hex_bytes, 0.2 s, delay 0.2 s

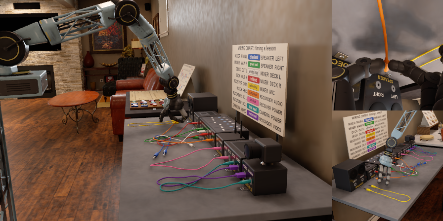R 55 429 1776, 16 90 41, -81 -11 57, 4, tips 0 -17 158, 30 102 172, 0 11 161, -30 107 171. Camera 469, -1 20 98, 100 3 0

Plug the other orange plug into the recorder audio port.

8B883069C800800800FFF8008008008007F28038008008008007CC817
